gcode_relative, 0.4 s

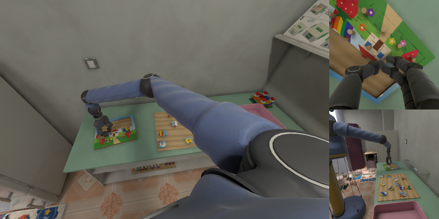R 874 50 39, 0 0 -100, -43 90 0, 0, tips 0 -11 176, 15 13 179, -15 5 175. Base. Head -31 45. Camera 129 -44 900, 60 -36 -71, -51 -86 0

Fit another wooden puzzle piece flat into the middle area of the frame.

G91 G1 X0.5 Y-0.4 Z-5.0
M100 (thumb) 0.0 -9.2 3.3
M100 (index) 0.0 12.3 4.4
M100 (middle) 0.0 1.4 0.2
